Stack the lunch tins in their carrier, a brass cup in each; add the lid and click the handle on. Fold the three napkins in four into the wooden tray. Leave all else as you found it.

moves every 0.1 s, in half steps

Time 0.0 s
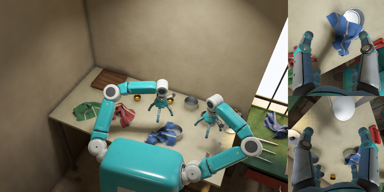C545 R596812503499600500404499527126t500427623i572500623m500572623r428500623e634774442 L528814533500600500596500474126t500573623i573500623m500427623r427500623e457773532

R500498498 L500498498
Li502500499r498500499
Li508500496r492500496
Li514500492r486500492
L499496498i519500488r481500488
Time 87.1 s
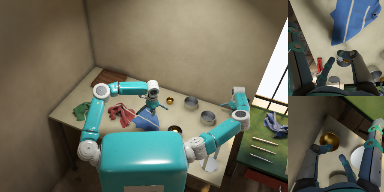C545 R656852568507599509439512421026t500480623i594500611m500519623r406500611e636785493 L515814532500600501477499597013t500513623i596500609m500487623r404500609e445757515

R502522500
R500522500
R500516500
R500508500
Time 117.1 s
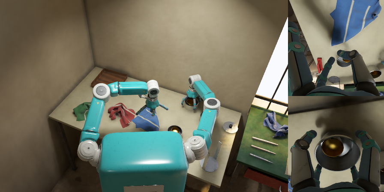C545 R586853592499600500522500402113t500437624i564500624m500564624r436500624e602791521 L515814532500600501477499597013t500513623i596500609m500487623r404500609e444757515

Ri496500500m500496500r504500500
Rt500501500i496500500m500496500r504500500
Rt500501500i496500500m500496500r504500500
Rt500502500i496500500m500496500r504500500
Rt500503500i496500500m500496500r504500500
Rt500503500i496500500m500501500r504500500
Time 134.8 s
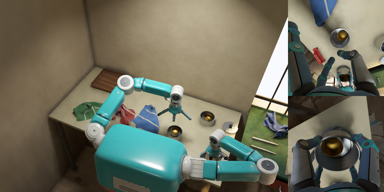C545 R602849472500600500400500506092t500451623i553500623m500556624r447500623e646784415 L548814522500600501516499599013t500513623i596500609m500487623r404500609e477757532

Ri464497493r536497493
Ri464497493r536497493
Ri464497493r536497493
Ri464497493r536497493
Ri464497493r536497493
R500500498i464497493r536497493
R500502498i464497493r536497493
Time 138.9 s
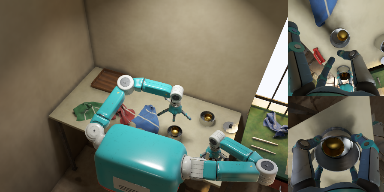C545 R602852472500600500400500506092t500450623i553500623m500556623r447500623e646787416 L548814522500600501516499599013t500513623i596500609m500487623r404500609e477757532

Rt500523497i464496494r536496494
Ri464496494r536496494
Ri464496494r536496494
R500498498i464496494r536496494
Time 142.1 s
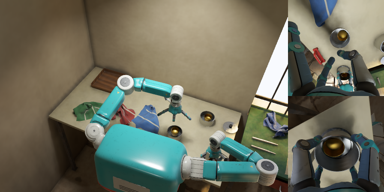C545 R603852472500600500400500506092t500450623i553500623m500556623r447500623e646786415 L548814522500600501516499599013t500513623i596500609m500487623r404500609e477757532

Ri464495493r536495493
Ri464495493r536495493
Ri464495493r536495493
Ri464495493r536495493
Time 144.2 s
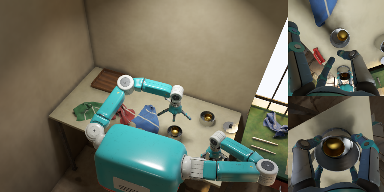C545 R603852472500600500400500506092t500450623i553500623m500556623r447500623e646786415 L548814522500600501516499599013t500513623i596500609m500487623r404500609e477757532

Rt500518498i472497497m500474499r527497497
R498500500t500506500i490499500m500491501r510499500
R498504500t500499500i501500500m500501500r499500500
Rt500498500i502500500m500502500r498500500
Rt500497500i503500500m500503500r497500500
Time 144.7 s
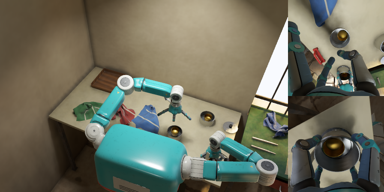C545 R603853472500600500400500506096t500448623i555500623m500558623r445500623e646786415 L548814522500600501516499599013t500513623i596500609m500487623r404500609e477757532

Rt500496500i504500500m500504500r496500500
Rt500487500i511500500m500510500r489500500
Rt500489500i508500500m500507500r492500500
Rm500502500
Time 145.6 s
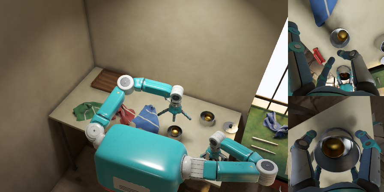C545 R603853472500600500400500506116t500435623i564500623m500564624r435500623e646786415 L548814522500600501516499599013t500513623i596500609m500487623r404500609e477757532

R500496498500502498500
hold
R498496500
hold
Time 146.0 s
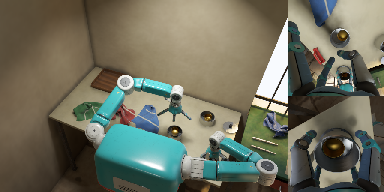C545 R603853472501600500400501507116t500435623i564500623m500564624r435500623e646786416 L548814522500600501516499599013t500513623i596500609m500487623r404500609e477757532

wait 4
R500496500
hold
hold
hold
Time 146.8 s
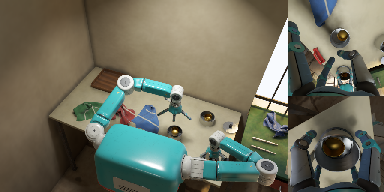C545 R603852472501600500400501507116t500435623i564500623m500564624r435500623e646787416 L548814522500600501516499599013t500513623i596500609m500487623r404500609e477757532

R499488498
R496476499
R496466499e501492496
R496458499e501504494
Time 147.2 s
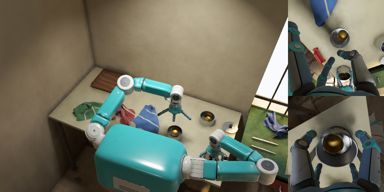C545 R602848472501600500400501507116t500435623i564500623m500564624r435500623e646785415 L548814522500600501516499599013t500513623i596500609m500487623r404500609e477757532

R496452499500498502500e499504494 Le500502500
R496448499e499488498
R498446500e498478500
R498446500
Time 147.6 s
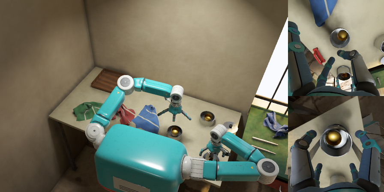C545 R602838472500600500400500506116t500435623i564500623m500564624r435500623e646783415 L548814522500600501516499599013t500513623i596500609m500487623r404500609e477757532

R500446500
R500448498
R500446498
R499446498
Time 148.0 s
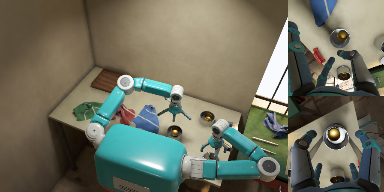C545 R602826472500600500400500506116t500435623i564500623m500564624r435500623e645778414 L548814522500600501516499599013t500513623i596500609m500487623r404500609e477757532

R498446500
R500448500
R500452498
R499458498
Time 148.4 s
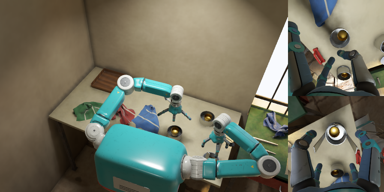C545 R602815472500600500400500506116t500435623i564500623m500564624r435500623e645774415 L548814522500600501516499599013t500513623i596500609m500487623r404500609e477757532

R498468500
R500478500
hold
hold
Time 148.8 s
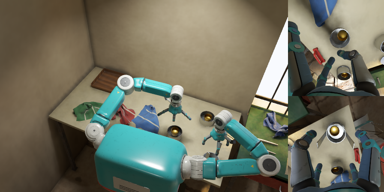C545 R602811472500600500400500506116t500435623i564500623m500564624r435500623e645774416 L548814522500600501516499599013t500513623i596500609m500487623r404500609e477757532

R499498498
hold
R500498502t500496500i504500500m500504500r496500500
R500496516
R502494533502502499500
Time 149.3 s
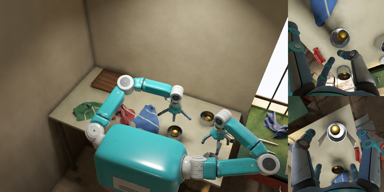C545 R602810475500600500400500506123t500432623i568500623m500568623r431500623e645775419 L548814522500600501516499599013t500513623i596500609m500487623r404500609e477757532

R506494555i501500500e502518560
R508492570e500506564
R508490580500500500500e495494565
R509492584e488484567
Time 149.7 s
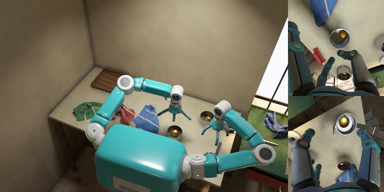C545 R604809491500600500400500507124t500431623i568500623m500568623r431500623e645777433 L548814522500600501516499599013t500513623i596500609m500487623r404500609e477757532

R508498588e487486565
R508504588e486490560
R509514586e483504562
R509522584e481514563
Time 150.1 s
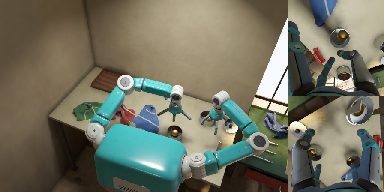C545 R606812510500600500400500507124t500431623i568500623m500568623r431500623e642775447 L548815522500600501516499599013t500513623i596500609m500487623r404500609e477757532

R508532580
R507536578
R507542576
R507544576
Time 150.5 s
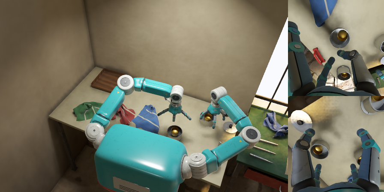C545 R608821528500600500400500507124t500431623i568500623m500568623r431500623e637780461 L548814522500600501516499599013t500513623i596500609m500487623r404500609e477757532

R505542575
R505542575
R505542575
R505540573
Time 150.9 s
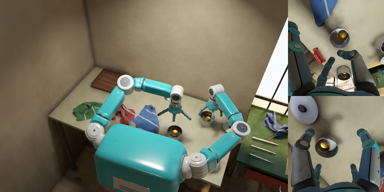C545 R609831545500600500400500507124t500431623i568500623m500568623r431500623e629785473 L548814522500600501516499599013t500513623i596500609m500487623r404500609e477757532

R507536567
R505532557
R503524542
R502514527
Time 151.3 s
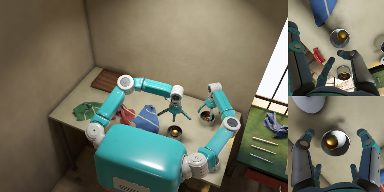C545 R611838556500600500400500507124t500431623i568500623m500568623r431500623e619788483 L548814522500600501516499599013t500513623i596500609m500487623r404500609e477757532

R501504513
hold
hold
hold
R499504498t500503501i497500501m500497501r503500501
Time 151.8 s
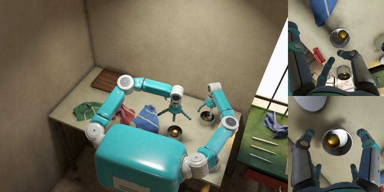C545 R611839557500600501400500507124t500431623i568500623m500568624r431500623e618789485 L548814522500600501516499599013t500513623i596500609m500487623r404500609e477757532

R499512498t500511502i484500503m500485503r516500503
R497522497500500502500t500503500i496500501m500497501r504500501
R495528497t500511501i484500502m500484502r516500502
R497532497t500496499i506500498m500505498r494500498
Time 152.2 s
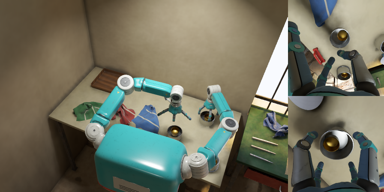C545 R610844557500600500400499507103t500441625i556500626m500557626r443500626e618791484 L548814522500600501516499599013t500513623i596500609m500487623r404500609e477757532

R499532498t500503500i494500500m500495500r506500500
R500532498t500494498i510500497m500509497r491500497
R500530498i507500498
R500522498m500507498
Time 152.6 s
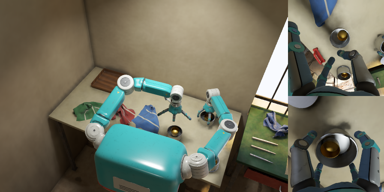C545 R610852557500600500400500507114t500436623i563500624m500563624r437500623e617795484 L548814522500600501516499599013t500513623i596500609m500487623r404500609e477757532

R500512500
R498504500t500499500r498500500
hold
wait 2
Rt500506500i496500500m500496500r505500500
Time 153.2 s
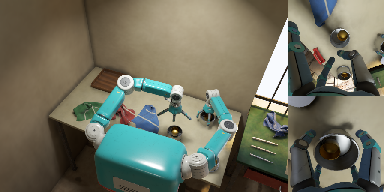C545 R610853557500600500400500507118t500434623i565500623m500565623r434500623e617796484 L548814522500600501516499599013t500513623i596500609m500487623r404500609e477757532

Ri495500500m500495500
Rt500505500i495500500m500495500r505500500
Ri495500500m500495500r505500500
Rt500501500i495500500m500495500r505500500
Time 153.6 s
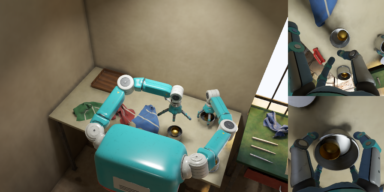C545 R610853557500600500400500507105t500440623i559500623m500559623r441500623e617796484 L548814522500600501516499599013t500513623i596500609m500487623r404500609e477757532

Rt500502500i495500500m500495500r505500500
Rt500503500i495500500m500495500r505500500
Rt500503500i495500500m500495500r505500500
Rt500503500i500500501m500495500r505500500
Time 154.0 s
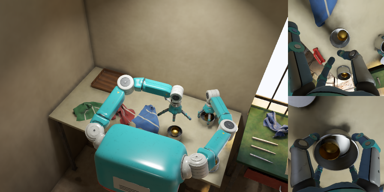C545 R610853557500600500400500507097t500444623i556500623m500554623r446500623e617796484 L548814522500600501516499599013t500513623i596500609m500487623r404500609e477757532

Rt500504500i501500500m500499500r501500500
Rt500504500
Ri493500500m500493500r507500500
Rt500513501i479500500m500477499r522500499
Rt500522499i466500496m500464495r535500495
Rt500525497i463500494m500461492r539500492
Rt500525497i463500494
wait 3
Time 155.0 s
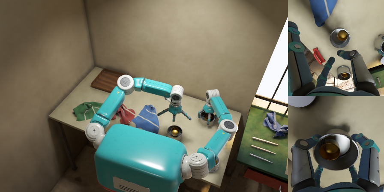C545 R610853557500600500400500507092t500447623i554500623m500552623r448500623e617796484 L548814522500600501516499599013t500513623i596500609m500487623r404500609e477757532

hold
hold
hold
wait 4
R501482496
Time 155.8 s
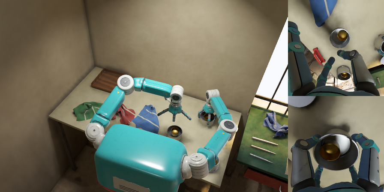C545 R610853557500600500400500507092t500447623i554500623m500552623r448500623e617796484 L548814522500600501516499599013t500513623i596500609m500487623r404500609e477757532

R499466496
R499446494
R498434491
R499426487
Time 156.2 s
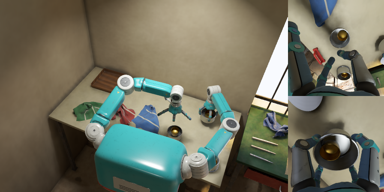C545 R610842556500600500400500507092t500447623i554500623m500552623r448500623e619791483 L548814522500600501516499599013t500513623i596500609m500487623r404500609e477757532

R498424481
R498426467i463501494m499462492r538501492
R498432456i463501494m499462492r538501492
R496444446i463501494m499462492r538501492
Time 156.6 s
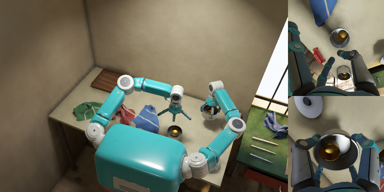C545 R610827548500600501400500507092t500447623i554500623m500552623r448500623e624784479 L548814522500600501516499599013t500513623i596500609m500487623r404500609e477757532

R496450437i463501494m499462492r538501492
R495458433498500500500i463501494m499462492r538501492
R496460431i463501494m499462492r538501492
R496460431i463501494m499462492r538501492
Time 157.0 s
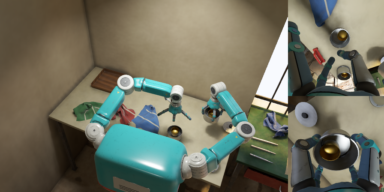C545 R609818534500600500400500507092t500447623i554500623m500552623r448500623e632780468 L548814522500600501516499599013t500513623i596500609m500487623r404500609e477757532

R498460430i463501494m499462492r538501492e529466445
R496460429i463501494m499462492r538502492e528464443
R496460431i463501494m499462492r538502492e522472448
R496460431i463502494m499462492r538502492
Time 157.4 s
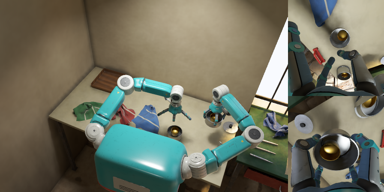C545 R608810519500600500400500507092t500447623i554500623m500552623r448500623e638774456 L548815522500600501516499599013t500513623i596500609m500487623r404500609e477757532

R496464431i463502494m499462492r538502492
R494468431i463502494m499462492r538502492
R493474426i463502494m499462492r538502492
R491478424i463502494m499462492r538502492
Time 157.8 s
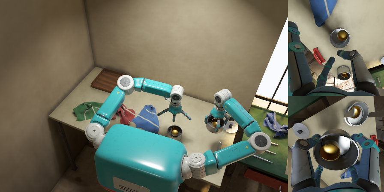C545 R606804503500600500400500507092t500447623i554500623m500552623r448500623e641770444 L548814522500600501516499599013t500513623i596500609m500487623r404500609e477757532

R491486424i463502494m498462492r538502492
R489492424i463502494m498462492r538502492
R489496424i463502494m498462492r538502492
R489496424i463502494m498462492r538502492
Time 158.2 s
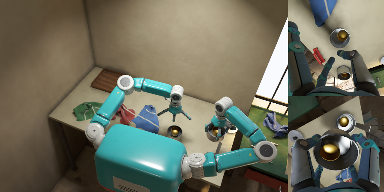C545 R604803489500600500400500507092t500447623i554500623m500552623r448500623e643767430 L548814522500600501516499599013t500513623i596500609m500487623r404500609e477757532

R489498424i463502494m498462492r538502492
R489500432i463502494m498462492r538502492
R491504442i463502494m498462492r538502492
R494512466i463502494m498462492r538502492
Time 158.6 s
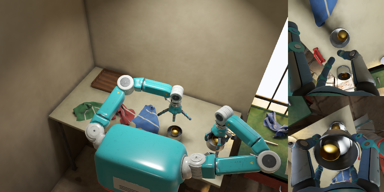C545 R602805473500600500400500507092t500447623i554500623m500552623r448500623e642763415 L548814522500600501516499599013t500513623i596500609m500487623r404500609e477757532

R497516485i463502494m498462492r538502492
R501510496i463502494m498462492r538502492
Ri463502494m498462492r538502492
Ri463502494m498462492r538502492
Ri463502493m498462492r538502492
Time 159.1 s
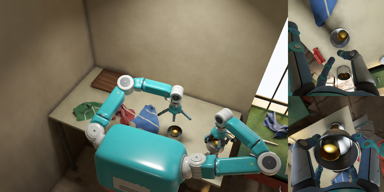C545 R602807473500600500400500507092t500447623i554500623m500552623r448500623e642763413 L548814522500600501516499599013t500513623i596500609m500487623r404500609e477757532

R498498500i463502493m498462492r538503492
R498500500i463502494m498462492r538503492
R498504500i463503494m498462492r538503492
R500506500i463503494m498462492r538503492
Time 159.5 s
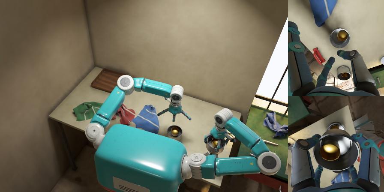C545 R602808473500600500400500507092t500447623i554500623m500552623r448500623e642763413 L548814522500600501516499599013t500513623i596500609m500487623r404500609e477757532

R500508500502498500500i463503494m498462492r538503492
R499508498i463503493m498462492r538503492
R499508498i463503493m498462492r538503492
R500508498i463503494m498462492r538503492
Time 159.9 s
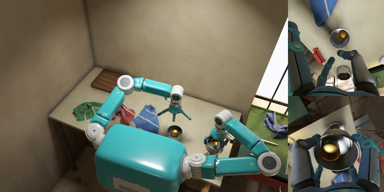C545 R602810473500600500400500506092t500447623i554500623m500552623r448500623e642764412 L548814522500600501516499599013t500513623i596500609m500487623r404500609e477757532

R500508498i464503494m498462492r538503492
R499508498i463503494m497462492r538503492
R498508500i463503494m497462492r538503492
R500508500i463503493m497462492r538503492
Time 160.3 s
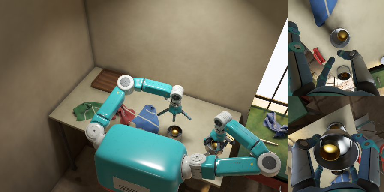C545 R602813473500600500400500506092t500447623i554500623m500552623r448500623e642764412 L548814522500600501516499599013t500513623i596500609m500487623r404500609e477757532

R500508498i463503493m497462492r538503492
R500508498i464503494m497462492r538503492
R498508500i464503494m497462492r538503492
R498508500i464503494m497462492r538503492
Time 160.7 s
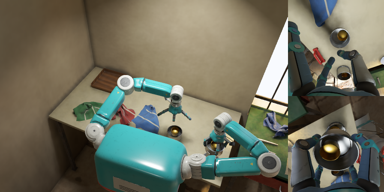C545 R602815473500600500400500506092t500447623i554500623m500552623r448500623e642765412 L548814522500600501516499599013t500513623i596500609m500487623r404500609e477757532

R499508498i464503494m497462492r538503492
R500508498i464503494m497461492r538503492
R500508498i464503494m497461492r538503492
R499508498i464503494m497461492r538503492
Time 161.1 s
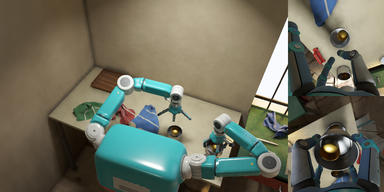C545 R602818473500600500400500506092t500447623i554500623m500552623r448500623e642765412 L548814522500600501516499599013t500513623i596500609m500487623r404500609e477757532

R498506500i464503494m497461492r538503492
R500506500i464503494m497461492r538503492
R500508498i464503494m497461492r538503492
R499508498i464503494m497461492r538503492
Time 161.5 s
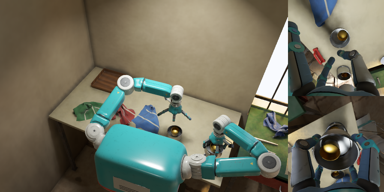C545 R602820473500600500400500506092t500447623i554500623m500552623r448500623e642766412 L548814522500600501516499599013t500513623i596500609m500487623r404500609e477757532

R499508498i464503494m497461492r538503492
R498508500t500524497i464503494m497461492r538503492
R500508500i464503494m497461492r538503492
R500508498i464503494m497461492r538503492
